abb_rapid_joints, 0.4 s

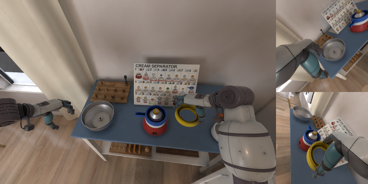R joints 7 38 28 117 68 -91 -35, 485 -476 203, 0 1 -100, 79 62 1, 119, tips 22 -16 151, 30 131 153, 5 127 155. L joints 81 67 -88 134 44 -55 48, 520 169 221, 0 0 -100, -87 50 0, 76, tips 21 -9 153, 34 -106 154, 9 -106 154. Torso joints 539. Base. Camera 147 -222 810, 65 -1 -76, -8 -99 -6
T_ROB_R: MoveAbsJ [6.7,37.5,27.5,116.6,67.6,-91.2,-34.8], vmax, fine, tool0;
T_ROB_R: g_MoveTo 119.0;
T_ROB_R: Set_thumb [21.7,-15.6,150.8];
T_ROB_R: Set_index [30.3,131.2,153.0];
T_ROB_R: Set_middle [5.4,126.5,154.5];
T_ROB_L: MoveAbsJ [81.3,66.7,-88.0,133.6,43.8,-55.3,48.2], vmax, fine, tool0;
T_ROB_L: g_MoveTo 76.2;
T_ROB_L: Set_thumb [21.0,-9.4,153.3];
T_ROB_L: Set_index [34.2,-105.8,154.5];
T_ROB_L: Set_middle [9.3,-106.3,154.4];
Set_torso [539.3];
Set_base [0.0,0.0,0.0];

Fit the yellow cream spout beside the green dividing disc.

T_ROB_R: MoveAbsJ [7.4,33.1,24.8,123.8,53.5,-89.2,-16.7], vmax, fine, tool0;
T_ROB_R: g_MoveTo 109.1;
T_ROB_R: Set_thumb [20.1,7.7,155.0];
T_ROB_R: Set_index [28.6,111.4,158.3];
T_ROB_R: Set_middle [6.9,113.7,155.4];
T_ROB_L: MoveAbsJ [81.3,66.8,-87.9,133.7,43.8,-55.4,48.2], vmax, fine, tool0;
T_ROB_L: g_MoveTo 77.0;
T_ROB_L: Set_thumb [21.1,-9.2,153.3];
T_ROB_L: Set_index [34.2,-106.0,154.5];
T_ROB_L: Set_middle [9.3,-106.4,154.4];
